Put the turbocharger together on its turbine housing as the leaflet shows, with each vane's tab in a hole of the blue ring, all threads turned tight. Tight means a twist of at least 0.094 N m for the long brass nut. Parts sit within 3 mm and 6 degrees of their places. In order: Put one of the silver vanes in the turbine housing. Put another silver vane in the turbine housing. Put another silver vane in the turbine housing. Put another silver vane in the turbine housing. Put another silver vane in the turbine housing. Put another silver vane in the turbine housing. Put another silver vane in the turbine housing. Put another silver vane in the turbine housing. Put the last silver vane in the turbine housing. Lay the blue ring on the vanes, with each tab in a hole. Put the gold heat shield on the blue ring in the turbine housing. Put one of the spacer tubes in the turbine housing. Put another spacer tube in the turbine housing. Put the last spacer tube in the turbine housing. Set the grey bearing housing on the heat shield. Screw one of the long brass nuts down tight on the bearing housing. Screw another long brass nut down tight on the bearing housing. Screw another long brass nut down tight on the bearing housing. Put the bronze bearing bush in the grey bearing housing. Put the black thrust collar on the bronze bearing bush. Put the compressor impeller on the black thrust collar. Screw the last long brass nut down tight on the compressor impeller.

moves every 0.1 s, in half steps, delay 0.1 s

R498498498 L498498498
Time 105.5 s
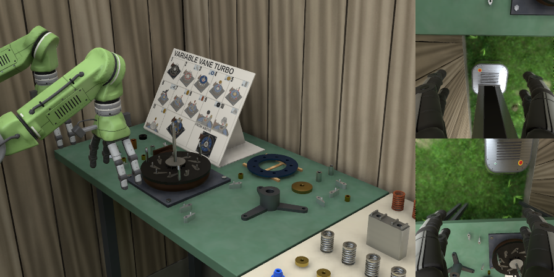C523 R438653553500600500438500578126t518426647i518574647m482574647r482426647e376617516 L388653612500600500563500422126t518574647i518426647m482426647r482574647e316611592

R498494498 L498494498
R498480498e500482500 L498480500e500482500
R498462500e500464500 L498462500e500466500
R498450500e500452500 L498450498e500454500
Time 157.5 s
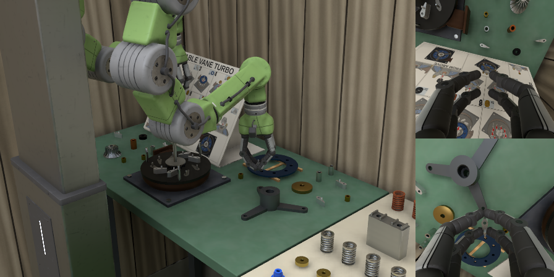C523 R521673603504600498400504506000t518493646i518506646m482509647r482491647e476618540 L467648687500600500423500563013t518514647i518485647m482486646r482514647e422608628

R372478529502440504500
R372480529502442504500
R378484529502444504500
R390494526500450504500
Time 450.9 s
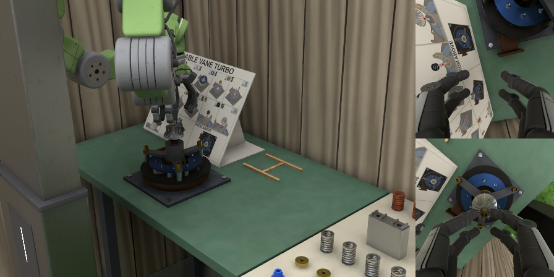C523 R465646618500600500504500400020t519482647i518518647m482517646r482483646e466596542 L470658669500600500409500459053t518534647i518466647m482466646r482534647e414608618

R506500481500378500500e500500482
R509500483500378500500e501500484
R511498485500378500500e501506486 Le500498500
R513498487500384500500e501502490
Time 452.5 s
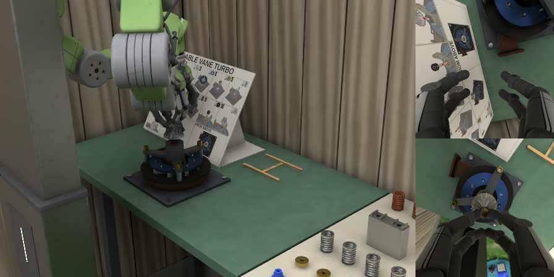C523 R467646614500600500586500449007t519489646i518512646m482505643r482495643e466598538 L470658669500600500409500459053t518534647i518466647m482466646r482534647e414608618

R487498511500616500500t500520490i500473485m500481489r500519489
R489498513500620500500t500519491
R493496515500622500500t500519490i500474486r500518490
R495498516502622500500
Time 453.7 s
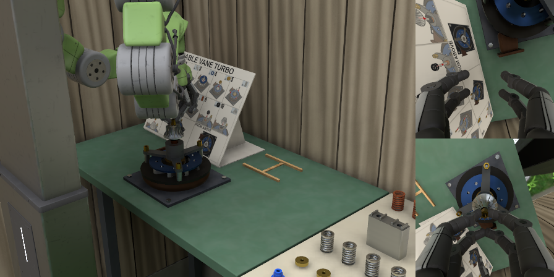C523 R469646622500600500400500498007t519489646i518512646m482505643r482495643e467606549 L470658669500600500409500459053t518534647i518466647m482466646r482534647e414608618

R516498495500620500500e504498496
R515498491500620500500e503500492
R513498487500622500500e501502490
R511498483500622500500e501500486
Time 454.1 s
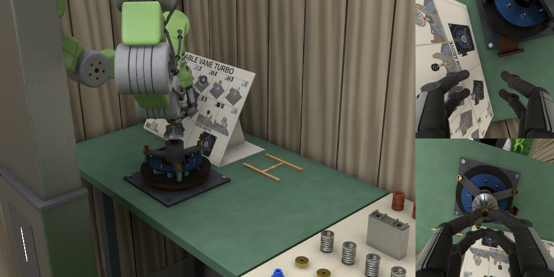C523 R473646621500600500433500575007t519489646i518512646m482505643r482495643e467606547 L470658669500600500409500459053t518534647i518466647m482466646r482534647e414607618

R506498481500622500500e501500486
R502498482500620500500e499500484
R498498480500620500500e499500484
R496498480500622500500e499502484
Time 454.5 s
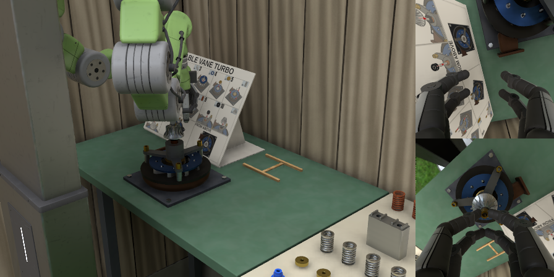C523 R474646617500600500513500599007t519489646i518512646m482505643r482495643e467606544 L470658669500600500409500459053t518534647i518466647m482466646r482534647e414607618

R492498483500622500500
R489498485500612500500
R493498491500572500500
R497498494500530500500
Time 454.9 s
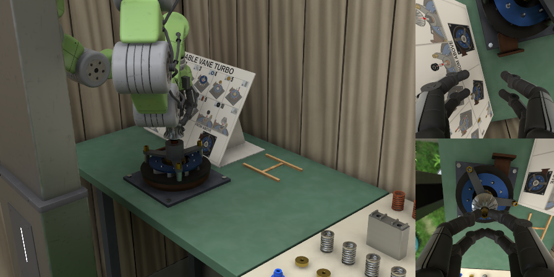C523 R472647615500600500576500564007t518489646i518512646m482505643r482495643e467609542 L470658669500600500409500459053t518534647i518466647m482466646r482534647e414607618

hold
hold
R500498498500496500500t500515493i500480490m500486492r500514492
R502498500500486500500t500505498i500493497m500495498r500505498
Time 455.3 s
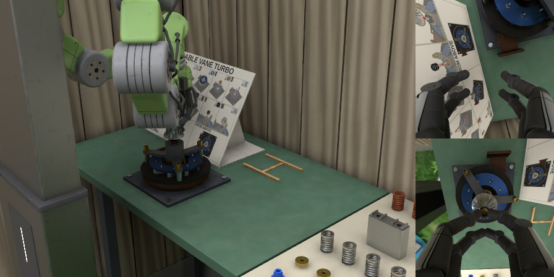C523 R472647615500600500578500563007t519489646i518512646m482505643r482495643e467609542 L470658669500600500409500459053t518534647i518466647m482466646r482534647e414607618

R504498506500446500500t500499500i500501500m500501500r500499500
R509498509500404500500t500499500i500501500m500501500r500499500
R507498513500382500500t500499500i500502500m500501500r500499500
R503498516500378500500t500499500i500502500m500502500r500498500
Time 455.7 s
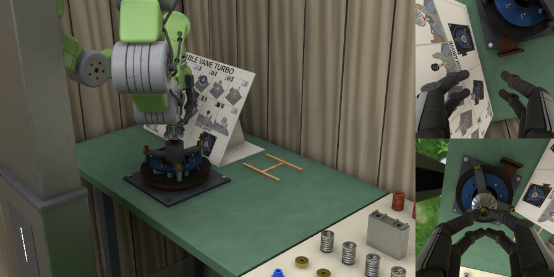C523 R474646617500600500531500595012t519486647i518514647m482507644r482493644e467606543 L470658669500600500409500459053t518534647i518466647m482466646r482534647e414607618

R499498516500378500500t500497500i500503500m500503500r500497500e501472510
R495498516500378500500t500497499e501472508
R489500515500376500500m500503500r500497500e499476508
R487500513502376500500m500505502r500495502e499480508
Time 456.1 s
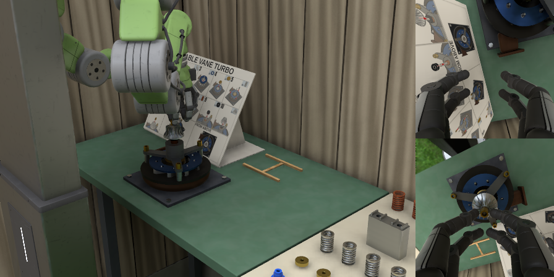C523 R473646621500600499447501585018t519483646i518517647m482510644r482490644e467601546 L470658669500600500409500459053t518534647i518466647m482466646r482534647e414607618

R485498509502378500500m500506502r500494502e498480504
R485498507500378500500m500505502r500495502e498480502
R482498504500378500500m500504501r500496501e498480500
R480500500500378500500t500500501i500501500e498484496
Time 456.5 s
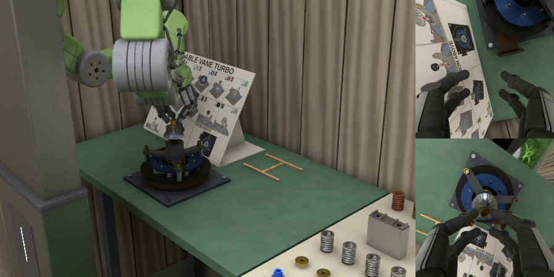C523 R470646623500600500401500513019t519482646i518517647m482516646r482484646e467597547 L470658669500600500409500459053t518534647i518466647m482466646r482534647e414607618

R481500494500378500500e497492494
R481498490500378500500r500499501e497500492
R483498487500376500500e497504488
R487498485500376500500e499502486
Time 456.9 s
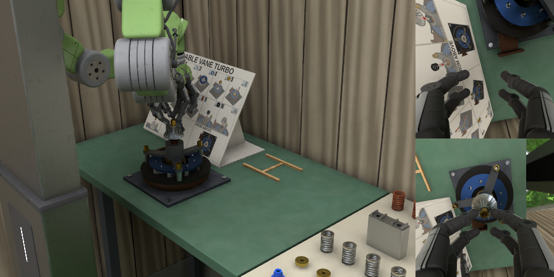C523 R466646621500600500427500432020t519482647i518518647m482517646r482482647e466596545 L470658669500600500409500459053t518534647i518466647m482466646r482534647e414607618

R490500483500378500500e499504484
R492500481500378500500e500504482
R496500480500376500500e500502482
R502498478500376500500e500502482
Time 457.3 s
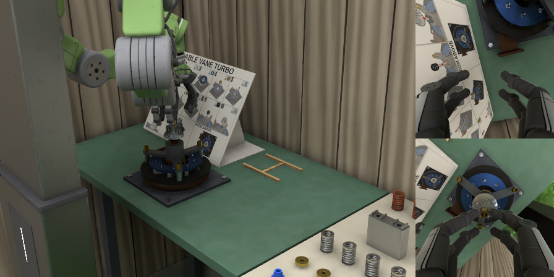C523 R465646618500600500506500400020t519482647i518518647m482517646r482482647e466596542 L470658669500600500409500459053t518534647i518466647m482466646r482534647e414607618

R506500479500378500500e500504482
R508500481500378500500e501502484
R511498485500376500500e501498488
R513498489500384498500e501502492
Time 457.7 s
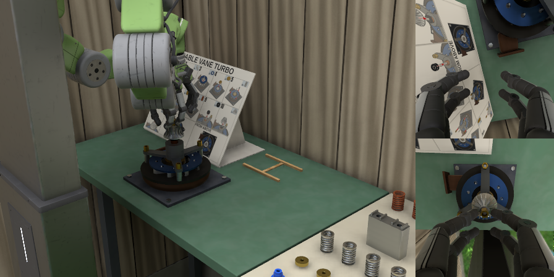C523 R467646614500600500581500441020t519482647i518518647m482517646r482482647e466597538 L470658669500600500409500459053t518534647i518466647m482466646r482534647e414607618

R509500493500426498500e502508496 Le500500500
R504500496500470500500
hold
hold
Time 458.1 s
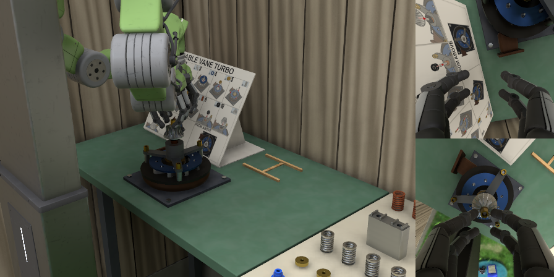C523 R468646614500600500596500471020t519482647i518518647m482517646r482482647e466597538 L470658669500600500409500459053t518534647i518466647m482466646r482534647e414607618

R498500498500502500500t500504500i500497500m500498501r500503500
R498500498500504500500t500506500i500495500m500496501r500506500
R498500498500504500500t500506500i500495500
R498498498500506500500t500504500i500495500m500494500r500506500
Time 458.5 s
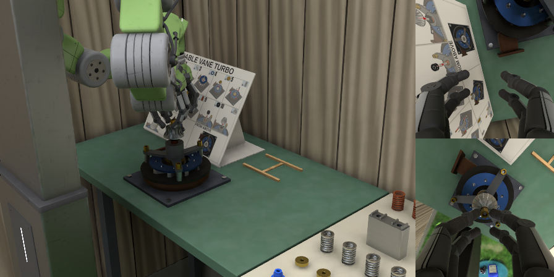C523 R468646614500600500595500470012t519487647i518515647m482514647r482486647e466598538 L470658669500600500409500459053t518534647i518466647m482466646r482534647e414607618

R498498498500510500500t500505497i500494497m500493497r500507497
R496498498500520500500t500514493i500481491m500481491r500518491
R492500503500558500500t500521489i500472485m500474485r500525485
R487498507500596500500t500519490i500474486m500480488r500520488
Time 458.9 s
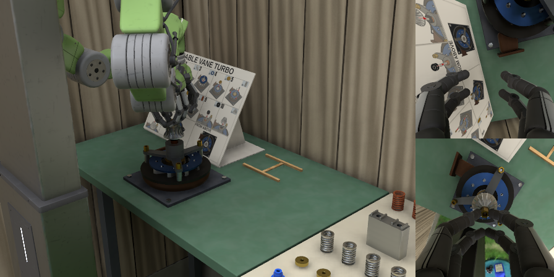C523 R467647614500600500587500451008t519489646i518512646m482506644r482495643e466599539 L470658669500600500409500459053t518534647i518466647m482466646r482534647e414607618

R487498509500618500500t500520490i500474486m500480489r500520489
R489498513502622500500t500519490
R493498515500622498500i500473486m500480489r500520489
R495498514500622500500
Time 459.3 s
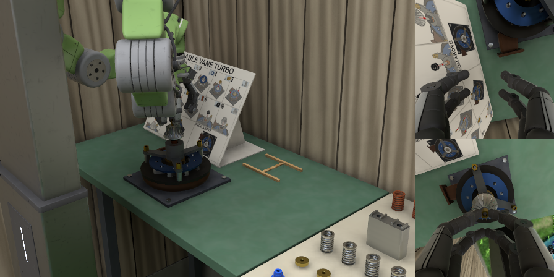C523 R465647617500600500521500402007t519489646i518512646m482505643r482495643e466603543 L470658669500600500409500459053t518534647i518466647m482466646r482534647e414607618

R499498516500622500500
R503498516500620500500
R507498513500620500500e501504516
R511498511502622500500e501496510
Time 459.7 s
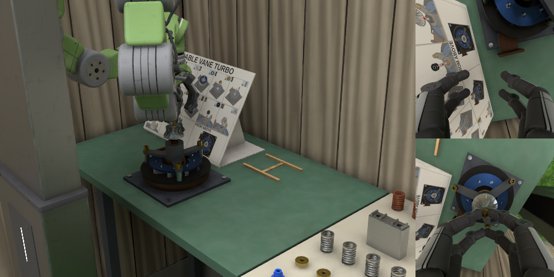C523 R466647621500600500439500421007t519489646i518512646m482505643r482495643e466607547 L470658669500600500409500459053t518534647i518466647m482466646r482534647e414607618

R513498507500622500500e503496508
R514498505500622500500e503500508
R516498501500622500500e502500504
R516498497500622500500e504500500
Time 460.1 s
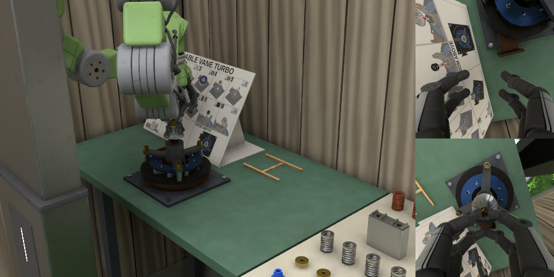C523 R469647623500600500400500496007t519489646i518512646m482505643r482495643e467606549 L470658669500600500409500459053t518534647i518466647m482466646r482534647e414607618

R515498493500622500500e504500498
R515498491500622500500e503500494
R513498487500622500500e501500490
R509498483500622500500e501500486
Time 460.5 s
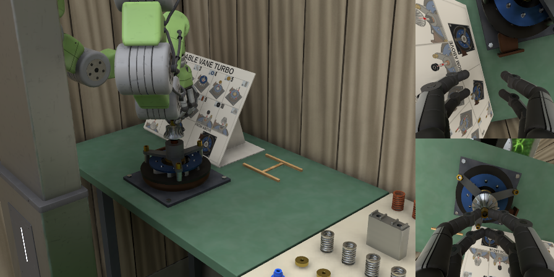C523 R473647621500600500433500574007t519489646i518512646m482505643r482495643e467606547 L470658669500600500409500459053t518534647i518466647m482466646r482534647e414607618

R506498481500622500500e501500484
R502498482500622500500e501500484
R498498480500622500500e499502484
R494498480500622500500e499502484
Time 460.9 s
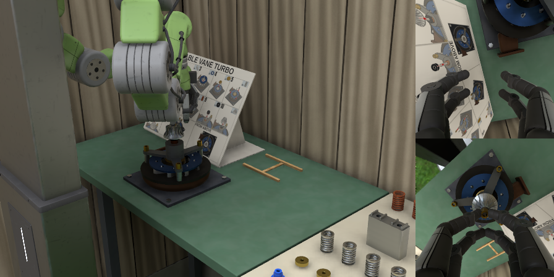C523 R474647617500600500514500599007t519489646i518512646m482505643r482495643e467607544 L470658669500600500409500459053t518534647i518466647m482466646r482534647e414607618

R490498483500620500500
R489498485500614500500
R491498491500574500500
hold
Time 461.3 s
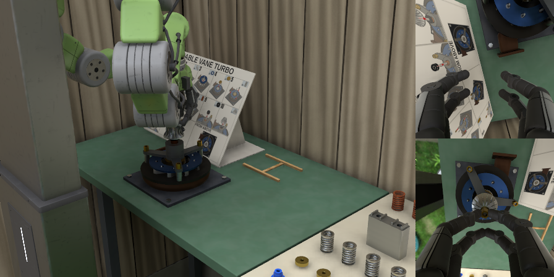C523 R472647615500600500577500564007t519489646i518512646m482505643r482495643e467609542 L470658669500600500409500459053t518534647i518466647m482466646r482534647e414607618

hold
R500498498
Rt500514493i500480490m500485492r500515492
R500498498502498500500t500505498i500493497m500495498r500505498
R500498500502488500500t500499500i500501500m500501500r500499500
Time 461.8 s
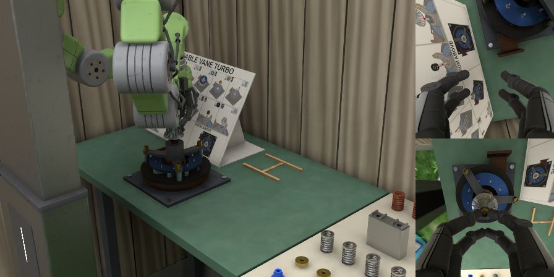C523 R472647615500600500578500563008t519488646i518512646m482506644r482495644e467609542 L470658669500600500409500459053t518534647i518466647m482466646r482534647e414607618

R504498504500450500500t500499500i500501500m500501500r500499500
R507498509500410500500t500499500i500501500m500501500r500499500
R507498513500390500500t500498500i500502500m500502500r500498500
R505500514500386500500t500496500i500503500m500503500r500497500
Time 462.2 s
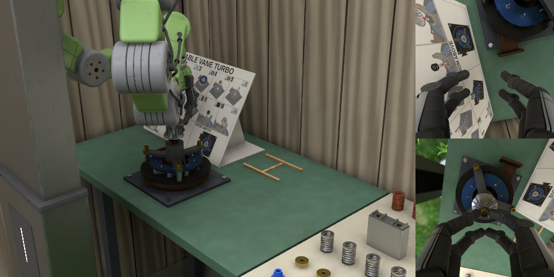C523 R473647617500600500535500594013t519486647i518515646m482508644r482492644e467607543 L470658669500600500409500459053t518534647i518466647m482466646r482534647e414607618

R501500514500386500500
R497500514500386500500t500498499i500501500m500503500r500497500e501474510
R493498515500384498500i500501500m500505501r500495501
R489498513502384498500t499500500m500506502r500494502
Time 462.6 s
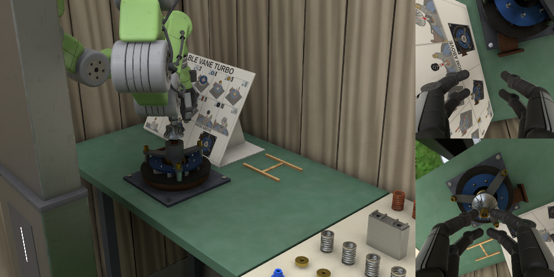C523 R473647620500600499455501589018t519482646i518517646m482512644r482489644e467602546 L470658669500600500409500459053t518534647i518466647m482466646r482534647e414607618

R487498511502386500500t500500501m500505502r500494502
R485498507500386500500m500504501
R484500505500386500500m500502501
R482500502500386500500
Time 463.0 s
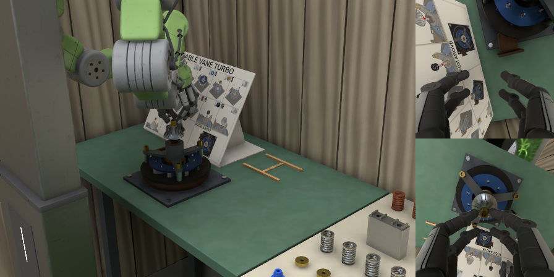C523 R470647622500600500404500527019t519482647i518517646m482517646r482483646e467599547 L470658669500600500409500459053t518534647i518466647m482466646r482534647e414607618

R482498498500386500500e498476496
R481498494500386500500r500499501e497484494
R483498491500386500500e497494492
R485500489500386500500e497502490
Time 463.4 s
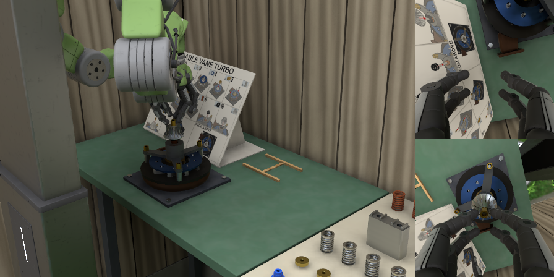C523 R467647622500600500414500449019t519482647i518517646m482517647r482482647e466596546 L470658669500600500409500459053t518534647i518466647m482466646r482534647e414607618

R489498487500386500500e499504488
R490500483500386500500e499504484
R492500481500384500500e498502482
R494498480500384500500e500504482
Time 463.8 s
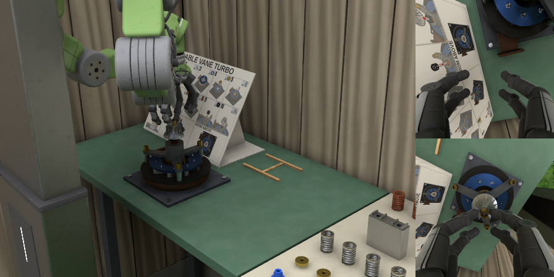C523 R465647619500600500479500402019t519482647i518517646m482517647r482482647e466596543 L470658669500600500409500459053t518534647i518466647m482466646r482534647e414607618

R500498480500386500500e500502482
R504500482500386500500e501502484
R507500483500386500500e501504486
R509500483500386500500e501502486
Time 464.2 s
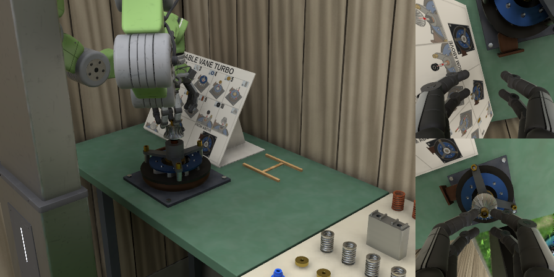C523 R466647616500600500557500418019t519482647i518517646m482517647r482482647e466597539 L470658669500600500409500459053t518534647i518466647m482466646r482534647e414607618

R513500487500384500500e501500488
R513498491500392500500e501506494 Le500498500
R509500493500430498500e500506498
Re500502498
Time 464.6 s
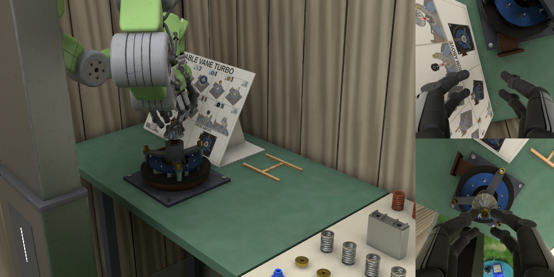C523 R468647614500600500597500475019t519482647i518517646m482517647r482482647e466598538 L470658669500600500409500459053t518534647i518466647m482466646r482534647e414607618

hold
R498498498500500500500
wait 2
R498500498500502500500t500504500i500498500m500497500r500504500
Rt500506500i500495500m500495500r500506500
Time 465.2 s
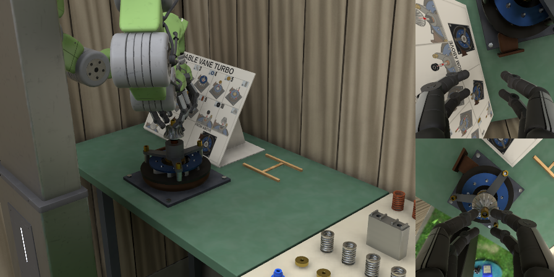C523 R468647614500600500597500477019t519483647i518517646m482517647r482482647e466597538 L470658669500600500409500459053t518534647i518466647m482466646r482534647e414607618

R498500498500504500500t500506500m500495500r500506500
R498498498500506500500t500504500i500495500m500495500r500505500
R498498498500510500500t500505498i500494498m500494498r500507497
R496500498500520500500t500513493i500482491m500483491r500518491
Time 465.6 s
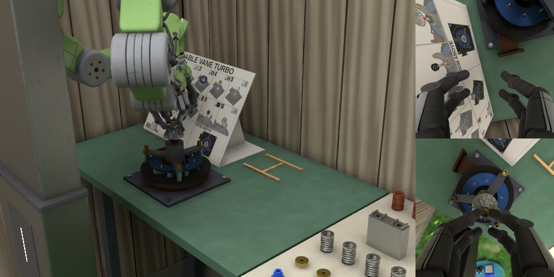C523 R468647614500600500596500473010t519488647i518514647m482512647r482489647e466598538 L470658669500600500409500459053t518534647i518466647m482466646r482534647e414607618

R492500501500556500500t500519490i500474486m500476486r500524486
R486498505502592500500t500516492i500477489m500483491r500517491
R487498509502610500500t500518492i500476488m500482491r500518491
R489498511500614500500t500519491i500475487m500481490r500519490
